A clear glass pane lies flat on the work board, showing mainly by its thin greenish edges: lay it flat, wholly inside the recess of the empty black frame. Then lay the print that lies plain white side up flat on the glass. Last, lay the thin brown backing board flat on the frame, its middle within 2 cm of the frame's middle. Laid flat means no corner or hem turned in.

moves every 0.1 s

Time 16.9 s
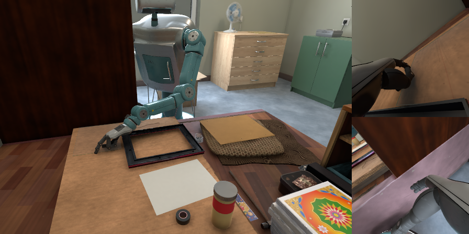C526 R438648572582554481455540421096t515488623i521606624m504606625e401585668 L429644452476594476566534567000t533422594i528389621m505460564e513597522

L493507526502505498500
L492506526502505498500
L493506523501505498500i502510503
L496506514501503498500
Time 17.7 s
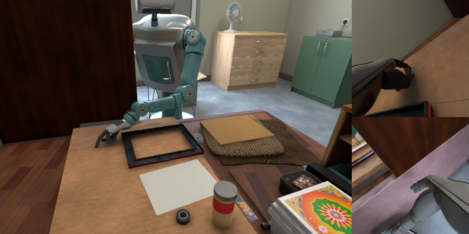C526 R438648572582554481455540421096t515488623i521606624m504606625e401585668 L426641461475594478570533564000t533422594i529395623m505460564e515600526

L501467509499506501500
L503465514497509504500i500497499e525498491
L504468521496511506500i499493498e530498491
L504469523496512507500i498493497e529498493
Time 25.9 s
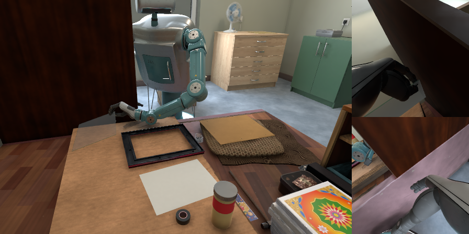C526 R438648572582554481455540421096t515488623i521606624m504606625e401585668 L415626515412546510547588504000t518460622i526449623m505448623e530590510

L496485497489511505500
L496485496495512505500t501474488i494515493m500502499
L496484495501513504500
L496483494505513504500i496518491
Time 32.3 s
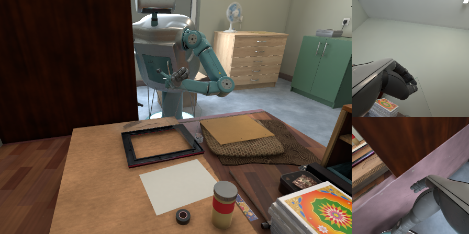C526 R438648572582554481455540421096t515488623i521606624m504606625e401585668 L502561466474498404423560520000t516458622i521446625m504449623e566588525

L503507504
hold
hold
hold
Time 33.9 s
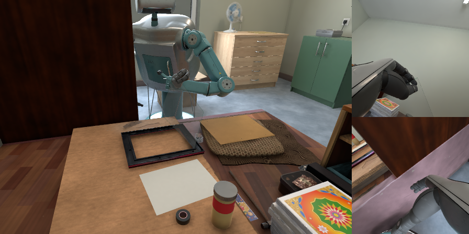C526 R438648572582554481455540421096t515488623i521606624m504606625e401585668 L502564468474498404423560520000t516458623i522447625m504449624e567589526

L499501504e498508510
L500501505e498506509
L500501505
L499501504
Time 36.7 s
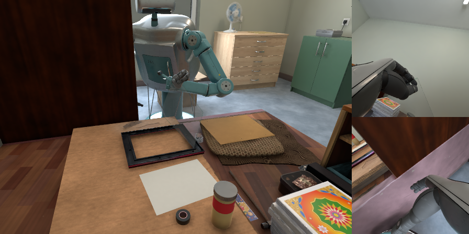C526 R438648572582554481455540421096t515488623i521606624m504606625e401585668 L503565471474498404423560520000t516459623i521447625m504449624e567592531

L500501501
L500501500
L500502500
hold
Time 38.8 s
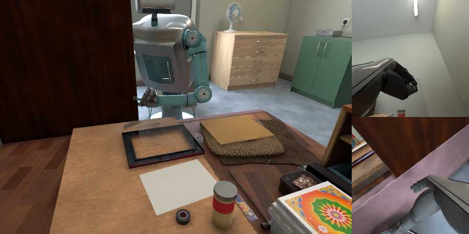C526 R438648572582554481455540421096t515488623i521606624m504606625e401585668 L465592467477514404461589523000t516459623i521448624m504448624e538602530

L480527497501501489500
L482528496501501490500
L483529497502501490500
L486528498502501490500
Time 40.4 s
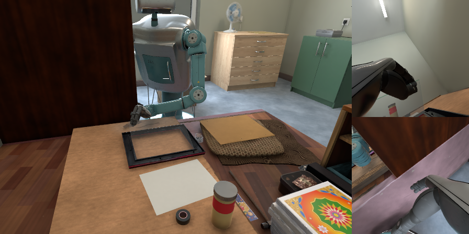C526 R438648572582554481455540421096t515488623i521606624m504606625e401585668 L453617469476536410494592538000t515459623i520448624m504448624e533603531

L499509504504502496500
L499509504504502496500
L499508504504502496500t502477489
L499508503504502496500
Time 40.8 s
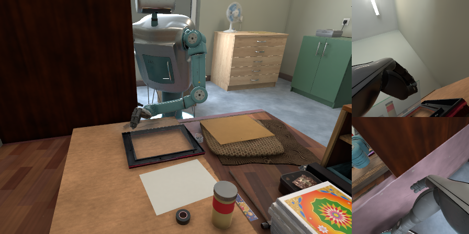C526 R438648572582554481455540421096t515488623i521606624m504606625e401585668 L452621471476543413500590544000t515460623i520449624m504448624e534604533

L500507503504502496500
L500504502
hold
hold
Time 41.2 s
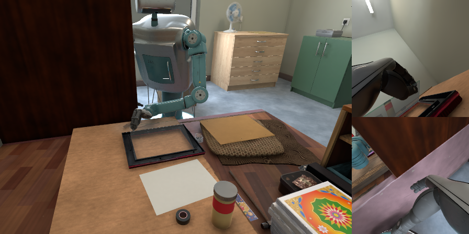C526 R438648572582554481455540421096t515488623i521606624m504606625e401585668 L452623472477546415504588547000t515461623i520449624m504449624e535604533

L500500500
hold
L500500500501500500500
L500500499501499500500
L500500499500498500500
L500500499500498499500
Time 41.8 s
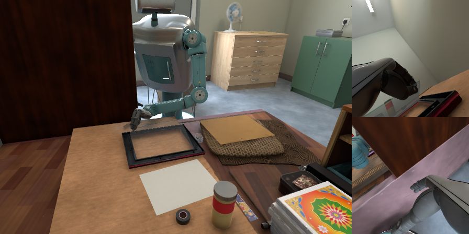C526 R438648572582554481455540421096t515488623i521606624m504606625e401585668 L452623472478547414503588547000t515461623i520449624m504449624e534604533

hold
hold
L500504500502501498500t501480492i499517491m500502499
L499508500504502495500t500493498i500506498m500501500
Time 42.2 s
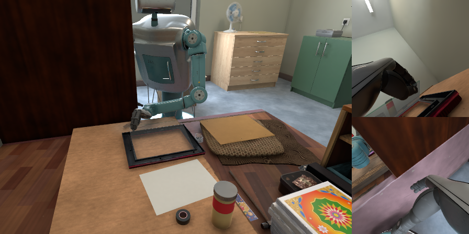C526 R438648572582554481455540421096t515488623i521606624m504606625e401585668 L452624472479548415504587548000t515461624i521449624m504449624e534604533

L499508500505503494500t500501500i500499500m500499500
L499506500505504495500t500499500i499500500
L499504499506505496500t500499499i499500499m500499500
L499502498506506497500
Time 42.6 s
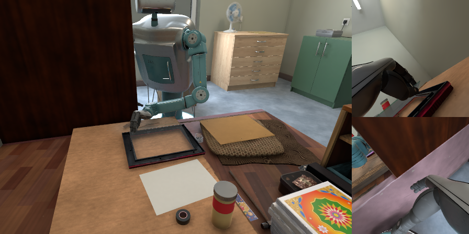C526 R438648572582554481455540421096t515488623i521606624m504606625e401585668 L452627472479556420513583554002t516464624i520447624m504448624e537603533

L499500498507507497500t499501499i500498500m500497500
L499500498507507497500i500496500m500495500e513493489
L499500498506507497500t499506500i501490501m500491501
L499500498506507497500t499504500i501493501m500494501
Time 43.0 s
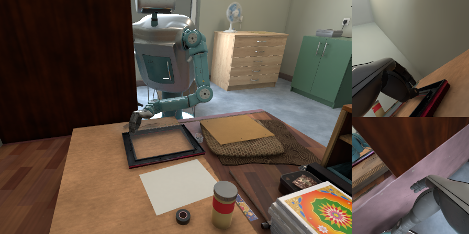C526 R438648572582554481455540421096t515488623i521606624m504606625e401585668 L451628471474564428523577560010t516468624i520442624m504442624e541601529

L499500498507507498500t499508500i501492501m500492501
L499500498507507497500t499505500i500496501m500496501
L499500498506506497500t499507499i500494500m500493500
L498499498506506497500t499504500i500497500m500496500
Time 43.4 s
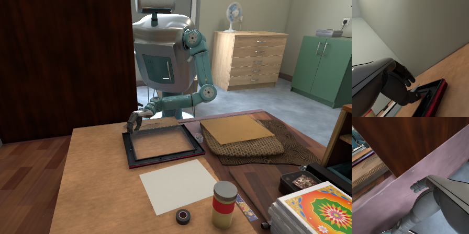C526 R438648572582554481455540421096t515488623i521606624m504606625e401585668 L451628471470571436531570564025t515476624i521435625m504436625e545598525

L498499499507506496500t499506500i500495500m500494500
L498499499507507496500i500496500
L497500498506507496500t500505499i500495500m500495500
L497500499506506496500i500496500m500496500
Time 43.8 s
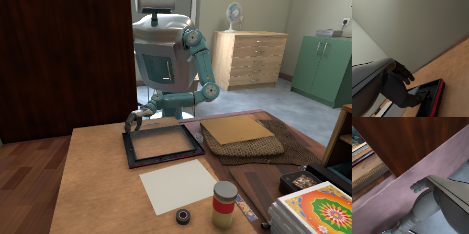C526 R438648572582554481455540421096t515488623i521606624m504606625e401585668 L449628471468579447542561567040t514483624i521429625m504428625e547595521

L498500499506505497500t500503500i500496500m500496500
L498500500506505497500
L498499504t501501501
L498499508
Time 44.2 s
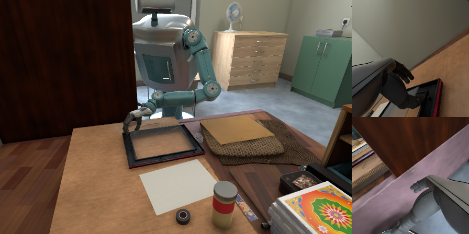C526 R438648572582554481455540421096t515488623i521606624m504606625e401585668 L448628471469584455548555568046t514485624i521425625m504425625e548592517

L498499509t501499501
L498499509
L498499509t502498500
L498500509
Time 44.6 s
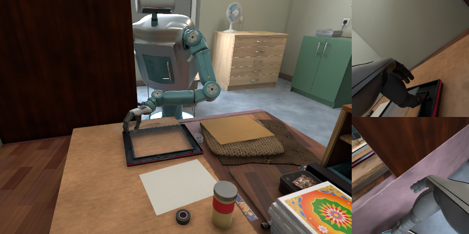C526 R438648572582554481455540421096t515488623i521606624m504606625e401585668 L448628475469584455548555568044t514484625i521425625m504424625e548593519

Lt502499500
hold
L500500500
Lt501499500
L500499500
L500498500
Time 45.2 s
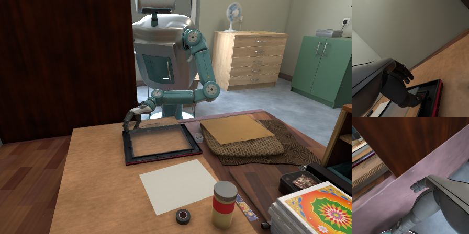C526 R438648572582554481455540421096t515488623i521606624m504606625e401585668 L447628476469584455549554568043t516483624i521425625m504424625e548594519

L500497500
L500497501
L500498503
L500499505t499499500
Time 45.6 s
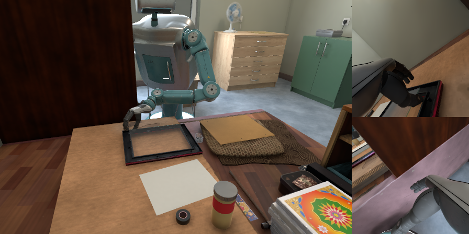C526 R438648572582554481455540421096t515488623i521606624m504606625e401585668 L447627477469584455548555568044t517483624i521425625m504424625e548594519

L499500505
L499500505
L500500507t499499500
L500498508
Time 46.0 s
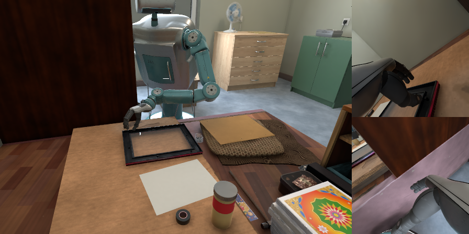C526 R438648572582554481455540421096t515488623i521606624m504606625e401585668 L447627480469584455548555568042t515482624i521425625m504424625e548594520

L500497509
L500498506
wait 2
Li500499500
Lt515494500i501489500m500495501
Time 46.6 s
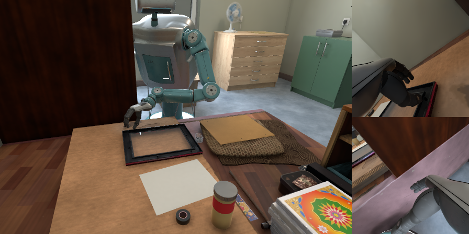C526 R438648572582554481455540421096t515488623i521606624m504606625e401585668 L447626482469584455548555568042t515482624i521425625m504424625e548595521

Lt541473492i502468496m500479503
Lt551452477i504447483m500453498
Lt535438461i504451477m501440485
Lt503439456m501454480
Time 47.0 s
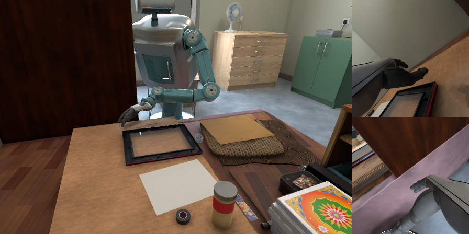C526 R438648572582554481455540421096t515488623i521606624m504606625e401585668 L447626482469584455548555568047t570437604i525373611m504376624e548595521

Lt487460471m501476484
Lt485482488i501492492m500490491
Lt490495499i501494494m500492492
Lt495498500m500494494
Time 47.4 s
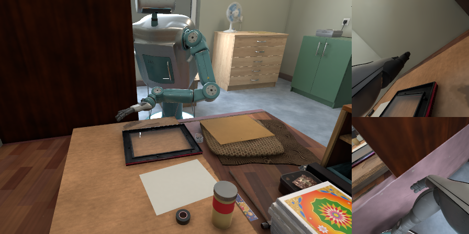C526 R438648572582554481455540421096t515488623i521606624m504606625e401585668 L447626482469584455548555568027t559398574i526359599m504352607e548595521

L499498499500500501500
L497493496498500504500
L495486491496500508500
L493480487495501511500
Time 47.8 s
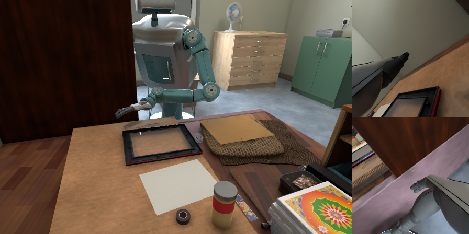C526 R438648572582554481455540421096t515488623i521606624m504606625e401585668 L446623480464580453545559567030t556396574i527357597m504347602e548595521

L491473484493502514500
L490467482491503517500e501501502
L491463482490504518500e501503504
L492461483489506518500e501503504
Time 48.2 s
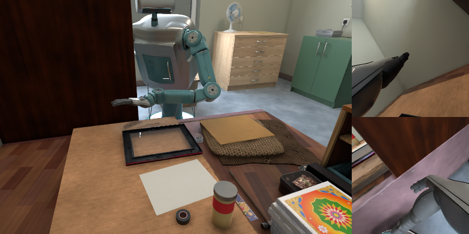C526 R438648572582554481455540421096t515488623i521606624m504606625e401585668 L442611473447566447534574559030t556396575i527357597m504347602e548595521

L493462486489509516500e501502504
L496466488489511513500e502502505
L498472490490513510500e502502505
L501483491492514505500e502502505
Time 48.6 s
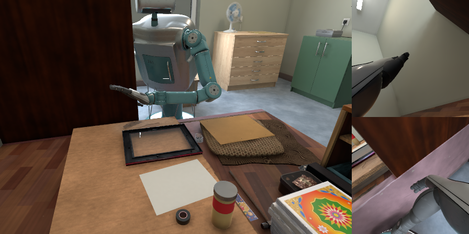C526 R438648572582554481455540421096t515488623i521606624m504606625e401585668 L438594467428544447523588542030t555396575i527357597m504347602e549596523

L504494491495513499500e502502505
L508506488499511493500e502502505
L514519483503508488500e503502504
L522529477507504484500e503502504
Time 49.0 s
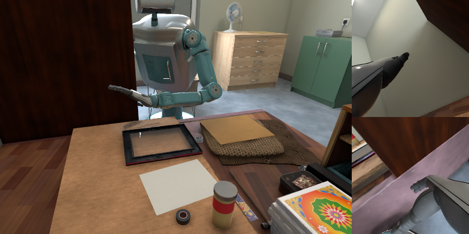C526 R438648572582554481455540421096t515488623i521606624m504606625e401585668 L441594463421545458534588532030t555396575i527357597m504347602e550596525

L531538472510498481500e503502505
L541543468514492479500e503502506
L550545464517487479500e502502506
L558544465518482480500e502503506
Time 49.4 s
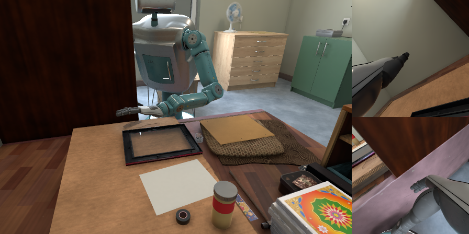C526 R438648572582554481455540421096t515488623i521606624m504606625e401585668 L459614449444575466555565552030t555396575i527356597m504347602e552597526

L565541468518478481500e502503506
L569537471517475483500e502503506
L569530476514473485500e501502505
L566524482512473488500e501502505
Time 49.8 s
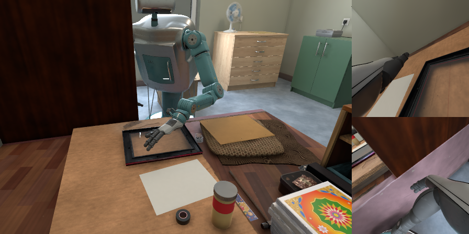C526 R438648572582554481455540421096t515488623i521606624m504606625e401585668 L490631437475593474543535583030t555396575i527356597m504347602e553598528

L560519488510475490500e501501504
L551515492508479491500
L541510495505483493500
L529506497503487495500
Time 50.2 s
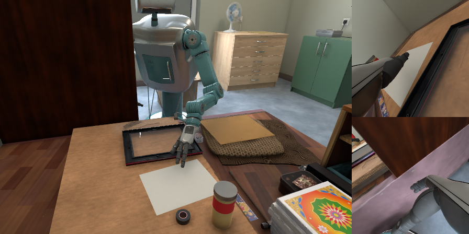C526 R438648572582554481455540421096t515488623i521606624m504606625e401585668 L511637433493598481520520596030t555396575i527356597m504347602e554598530

L517503499502492497500
L507501500
hold
hold
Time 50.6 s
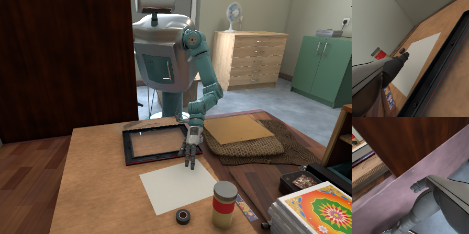C526 R438648572582554481455540421096t515488623i521606624m504606625e401585668 L518639433498598483511517598030t555396575i527356597m504347602e554598530

hold
hold
L500512501499500496500
L501523502499500492500
L501522502500500494500
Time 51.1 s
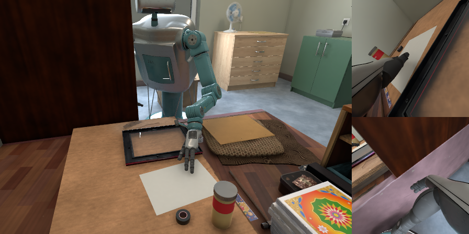C526 R438648572582554481455540421096t515488623i521606624m504606625e401585668 L519645433505598482512517598030t555396575i527357597m504347602e552599531

L500513500
L500506500
L500502500
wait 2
L500501500
hold
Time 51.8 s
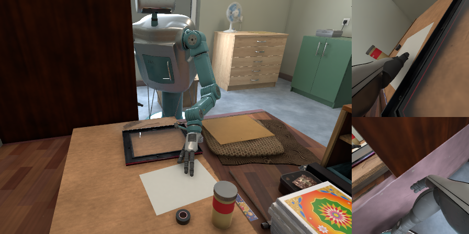C526 R438648572582554481455540421096t515488623i521606624m504606625e401585668 L519647433505598482512517598030t555396575i527356597m504347602e551600531

L504502502
L513502504500501500500
L519501506500502500500
L520501506500502500500
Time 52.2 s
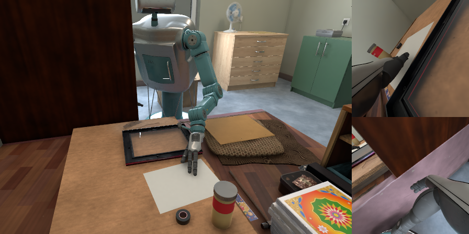C526 R438648572582554481455540421096t515488623i521606624m504606625e401585668 L522647434505598482513518598030t555396575i527356597m505346601e555599533

L520502507
L520502507501502500500
L521502506501502500500m499502502
L521502506501502500500
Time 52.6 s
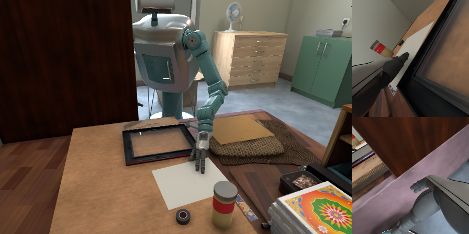C526 R438648572582554481455540421096t515488623i521606624m504606625e401585668 L531648437505598481516518597031t555396575i527356597m505345600e562597536

L520502507m499503503
L520502507501501500500i500501501
L516502505m499503504
L508502503501501500500
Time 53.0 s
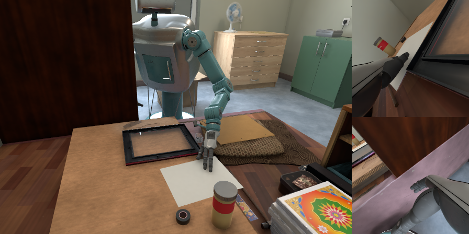C526 R438648572582554481455540421096t515488623i521606624m504606625e401585668 L540648440504598481518518597031t555396574i527356596m504345600e569594539

L502502501i500501501m499504505
hold
L500502500
L500495501
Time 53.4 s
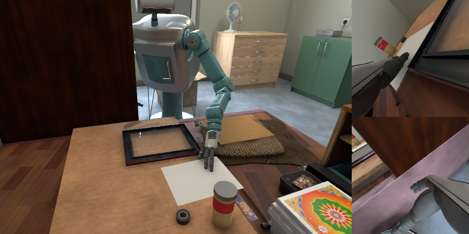C526 R438648572582554481455540421096t515488623i521606624m504606625e401585668 L540648440504598480519519596030t555396574i527356597m504346601e570593539

L500481503m499505505
L500470504498499501500m500503503
L503468506493499502500m501498498
L506470508489499503500m501497497
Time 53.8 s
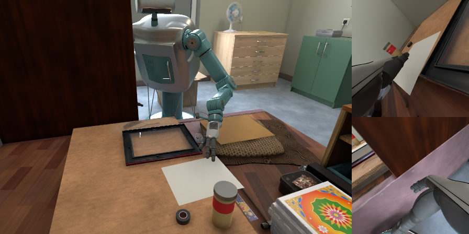C526 R438648572582554481455540421096t515488623i521606624m504606625e401585668 L541637442503597476518523596028t555396574i527357597m504349605e573592543

L508471509487500505500m500497497
L508471509485500505500
L508472509485499505500
L509472509485499505500
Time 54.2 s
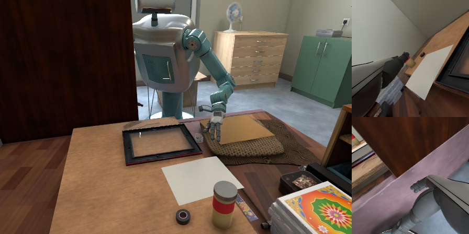C526 R438648572582554481455540421096t515488623i521606624m504606625e401585668 L545623446496589454514546588030t555396575i527357597m504346602e576592555

L509472509485499505500
L506479507488499504500
L503490503
hold
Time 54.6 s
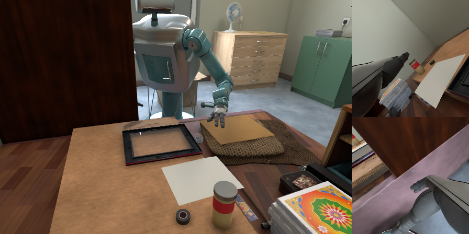C526 R438648572582554481455540421096t515488623i521606624m504606625e401585668 L547615447493582443511558581030t555396575i527357597m504346602e575593563

hold
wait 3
Lt511508504i499504505m500503502
Lt523533520i498511512m500510509
Lt514562538i496527522m500529519
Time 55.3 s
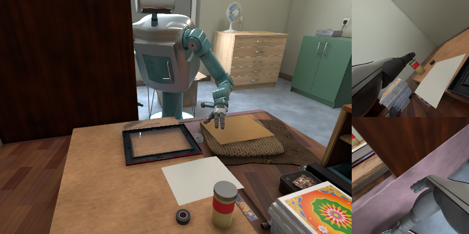C526 R438648572582554481455540421096t515488623i521606624m504606625e401585668 L547615447493582443511558581036t567406581i526361603m504351606e575593563

Lt479584544i496527519m500532517
Lt441585530m500529512
Lt450555512i498513506m500519505
Lt468528499m500512503
